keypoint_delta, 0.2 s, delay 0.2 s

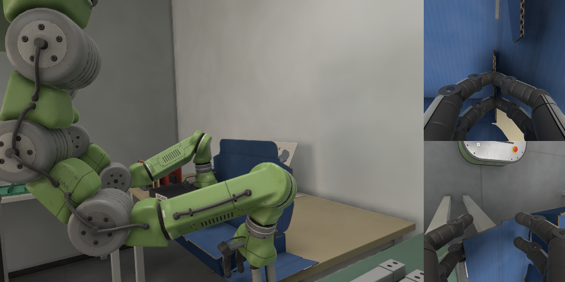R 57 360 598, -20 93 32, -49 -37 79, 53, tips 18 -34 147, 18 34 147, -18 34 146, -18 -35 147. L -22 329 1007, 9 99 6, -54 0 84, 0, tips 18 3 146, 18 -6 147, -18 -3 146, -18 7 145. Base. Camera 388, 0 7 100, 100 4 0

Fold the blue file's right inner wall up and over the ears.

R496457520505503490500503499t500500500i500500500m500500500r500502500 L500511500499500498499500498t500495497i500511496m500508497r500493498 B500500500
